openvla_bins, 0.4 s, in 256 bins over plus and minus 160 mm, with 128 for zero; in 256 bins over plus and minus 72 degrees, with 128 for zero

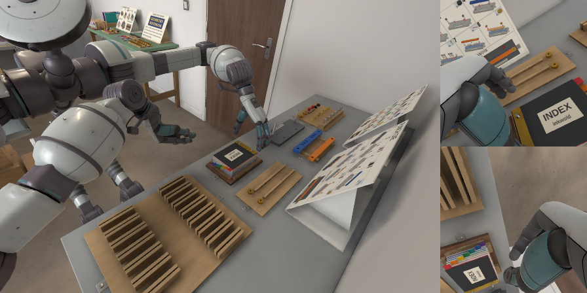R -111 -33 745, 90 19 39, -43 38 82, 4, tips 21 41 153, 24 76 154, 9 54 93. L 112 -32 828, -11 80 59, -70 -48 52, 107, tips 22 8 153, 33 -120 155, 9 -120 154. Base. Camera 584, 6 -78 -62

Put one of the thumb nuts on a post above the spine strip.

128 128 128 128 128 128 8 128 128 128 128 128 128 128 128 128 129 147 103 128 133 129 162 128 117 128 129 139 129 128 139 128 128 128 128
